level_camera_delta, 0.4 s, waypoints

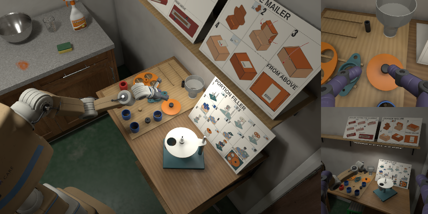R -380 685 181, 61 7 79, 79 -1 -61, 126, tips 0 -74 146, 0 74 147. L 14 1133 879, 48 72 51, 73 0 -68, 39, tips 0 28 146, 0 -28 147. Base. Camera 1289, 0 82 57, 100 0 0

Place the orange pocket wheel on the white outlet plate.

R500500500500500500500 L430539629503499498501i500499500
